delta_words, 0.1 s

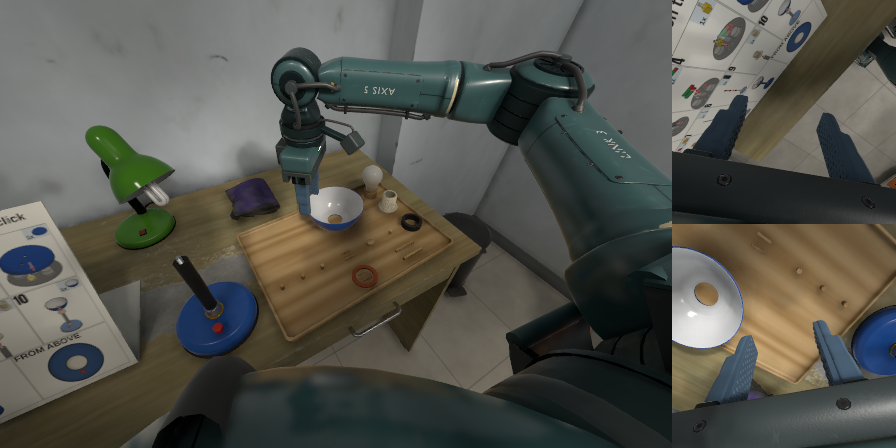R -51 314 386, 0 100 0, -19 0 -98, 52. L -465 201 111, 0 100 1, 80 1 -60, 64. Base. Head -22 45. Camera 501, 0 71 71, 100 0 0

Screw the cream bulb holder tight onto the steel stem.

R right 44 down 17 away 37 ccw 20 L right 0 tipaway 0
